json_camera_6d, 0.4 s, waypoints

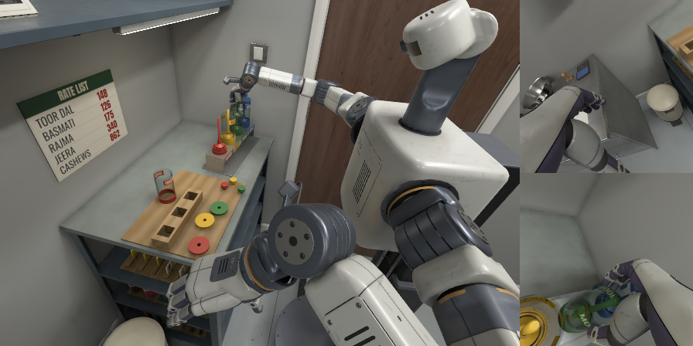R -112 -314 1241, -7 79 61, -47 -57 68, 60, tips 15 8 124, 24 83 125, 6 84 125, -10 42 57, -22 40 52. L -62 200 397, -7 79 61, 99 11 -2, 96, tips 15 12 123, 21 -106 124, 4 -106 125, -13 -107 122, -28 -104 102. Base. Camera 1589, 7 -79 -61
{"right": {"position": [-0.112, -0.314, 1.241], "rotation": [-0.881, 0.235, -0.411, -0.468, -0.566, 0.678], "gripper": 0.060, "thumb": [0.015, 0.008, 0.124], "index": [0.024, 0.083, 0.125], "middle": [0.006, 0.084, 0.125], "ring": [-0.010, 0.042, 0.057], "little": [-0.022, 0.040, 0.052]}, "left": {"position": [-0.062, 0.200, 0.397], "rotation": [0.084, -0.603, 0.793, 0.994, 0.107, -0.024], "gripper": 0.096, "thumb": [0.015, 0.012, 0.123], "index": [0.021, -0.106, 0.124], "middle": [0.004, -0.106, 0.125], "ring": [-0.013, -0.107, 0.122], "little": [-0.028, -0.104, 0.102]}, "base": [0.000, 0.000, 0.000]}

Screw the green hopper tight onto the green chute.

{"right": {"position": [-0.112, -0.313, 1.240], "rotation": [-0.874, 0.243, -0.421, -0.480, -0.562, 0.673], "gripper": 0.067, "thumb": [0.015, 0.003, 0.124], "index": [0.024, 0.088, 0.125], "middle": [0.006, 0.088, 0.125], "ring": [-0.010, 0.042, 0.057], "little": [-0.022, 0.039, 0.053]}, "left": {"position": [-0.062, 0.200, 0.397], "rotation": [0.084, -0.603, 0.793, 0.994, 0.108, -0.024], "gripper": 0.096, "thumb": [0.015, 0.012, 0.123], "index": [0.021, -0.106, 0.124], "middle": [0.004, -0.106, 0.125], "ring": [-0.013, -0.107, 0.122], "little": [-0.028, -0.104, 0.102]}, "base": [0.000, 0.000, 0.000]}
